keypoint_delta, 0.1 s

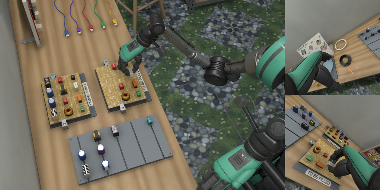R -38 1023 856, 1 100 0, -95 0 -32, 8, tips 15 36 124, 24 59 125, 6 59 125, -10 43 56, -22 41 51. L 201 826 341, 0 100 0, 87 0 49, 96, tips 15 12 123, 21 -106 124, 4 -106 125, -13 -107 122, -28 -104 102. Base. Camera 1104, 0 81 59, 100 -1 0

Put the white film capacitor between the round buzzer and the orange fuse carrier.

R496517526492501499507501505t501513496i499494498m499494498r500500500l500500500 L500500500 B500500500
